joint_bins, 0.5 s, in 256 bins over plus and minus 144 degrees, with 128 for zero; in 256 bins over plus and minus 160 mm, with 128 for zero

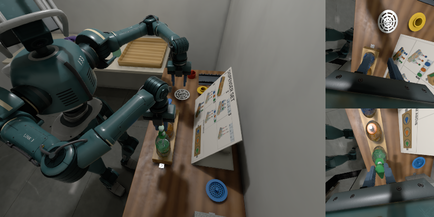R joints 92 9 -82 81 -90 98 -34, 472 21 1080, 1 2 -100, 96 27 1, 24. L joints 94 66 -89 108 -87 94 -31, 428 321 1054, 0 1 -100, 95 30 0, 46. Torso joints 455. Base. Camera 661 -300 1624, -31 57 -76, 90 43 -5

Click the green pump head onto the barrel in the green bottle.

127 128 128 128 127 127 128 0 128 128 128 128 128 128 128 107 128 128 128 128
